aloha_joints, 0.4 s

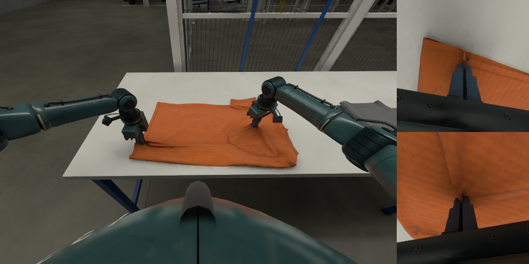R joints 63 32 -66 63 62 -80 -3, 601 -257 840, 14 0 -99, -49 87 -7, 3. L joints 77 42 -96 84 82 -74 -49, 508 235 831, -1 0 -100, 100 -4 -1, 3. Torso joints 408. Base. Head 0 48. Camera 108 0 1334, 67 0 -74, 0 -100 0
[1.338, 0.726, -1.679, 1.460, 1.425, -1.298, -0.848, 0.02, 1.098, 0.555, -1.143, 1.101, 1.084, -1.405, -0.047, 0.02, 0.408, 0.000, 0.000, 0.000, -0.002, 0.839]

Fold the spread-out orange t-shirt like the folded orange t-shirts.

[1.328, 0.696, -1.675, 1.399, 1.429, -1.290, -0.880, 0.00, 1.118, 0.479, -1.145, 0.940, 1.086, -1.376, -0.124, 0.02, 0.408, 0.000, 0.000, 0.000, -0.003, 0.839]
